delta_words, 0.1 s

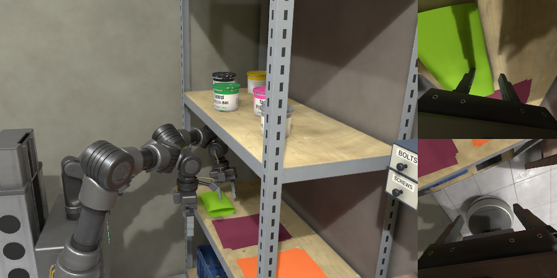R -66 676 1130, 0 100 0, 16 0 -99, 110. L 82 800 1554, 20 96 -21, 96 -23 -17, 52. Camera 1407, 0 33 95, 100 0 0

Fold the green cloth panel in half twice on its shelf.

R right 0 L left 1 down 1 near 5 tipaway 1 cw 9
